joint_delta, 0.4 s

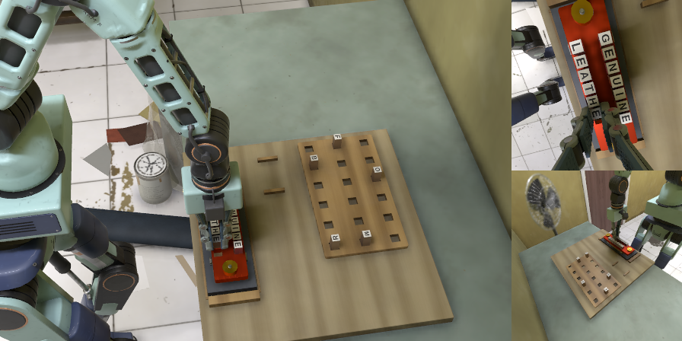R joints 27 25 9 134 -11 21 -99, 351 -113 81, 0 0 -100, 100 -1 0, 14. Torso joints 408. Base. Camera 324 -823 1162, 9 62 -78, 99 -15 0

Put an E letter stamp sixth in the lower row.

R510501507499506501490515 B500500500
